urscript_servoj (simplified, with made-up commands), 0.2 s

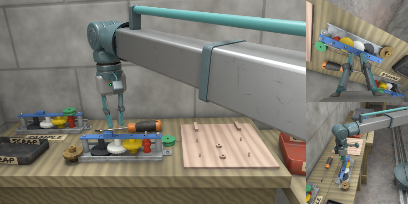R joints -42 95 223 223 0 -95 16, 723 600 99, 0 0 -100, -43 90 0, 17. Torso joints 634. Base. Camera 104 440 381, 93 8 -35, 7 -100 -5
servoj([-0.7272, 1.6643, 0.223, 0.223, 0.0041, -1.6650, 0.2791])
rq_move(211)
set_torso([0.634])
set_base([0.000, 0.000, 0.0000])

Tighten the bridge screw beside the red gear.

servoj([-0.6957, 1.6667, 0.211, 0.211, 0.0033, -1.6693, -0.3414])
